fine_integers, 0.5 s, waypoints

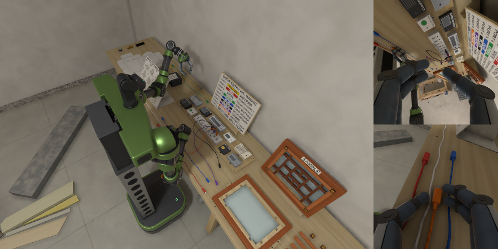R 292 213 20, 0 82 -57, 92 22 32, 21, tips 0 -19 145, 12 19 147, -12 19 147. L 603 403 343, -9 -64 -77, 84 -46 28, 22, tips 0 20 145, 12 -19 146, -12 -19 147. Base. Camera -101 -710 1360, 33 52 -79, 85 -53 0
29170,21286,2010,-13331,-20028,-10511,2133,0,-1924,14528,1151,1897,14706,-1152,1940,14671,60266,40330,34284,22285,11864,-5380,2195,0,2002,14536,1151,-1873,14637,-1151,-1932,14662,0,0,0

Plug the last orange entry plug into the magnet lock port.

29202,21216,1679,-13345,-20045,-10485,1196,0,-1450,14604,1152,1297,14706,-1151,1440,14671,60325,40344,34232,22280,11856,-5370,2185,0,1948,14564,1151,-1825,14661,-1151,-1925,14667,3,4,-4
